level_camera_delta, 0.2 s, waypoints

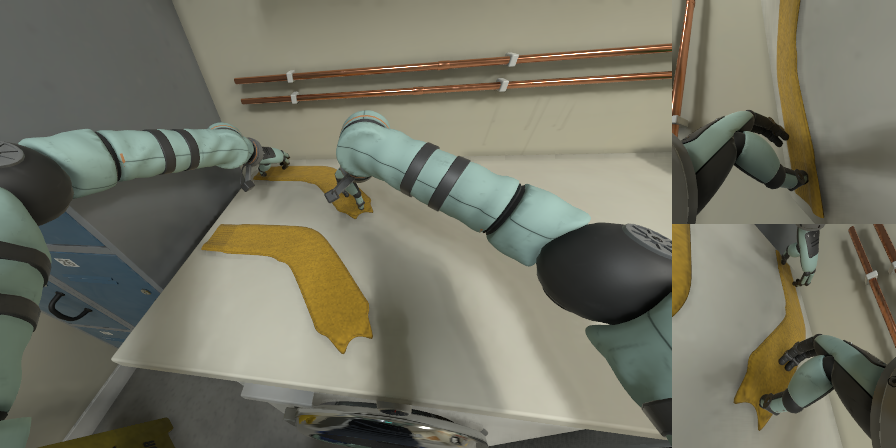R 16 311 425, 23 97 13, -44 -2 90, 47, tips 13 9 104, 18 69 105, 4 69 105. L -210 311 595, -31 77 56, -84 7 -54, 47, tips 13 -10 104, 18 -69 105, 3 -69 105. Base. Head 15 24. Camera 330, -6 67 74, 100 8 0

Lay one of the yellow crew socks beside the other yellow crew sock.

R499502500500500500499t500500500i500501500m500501500 L500501499500500500499t500500500i500499500m500500500 B500500500 E500500
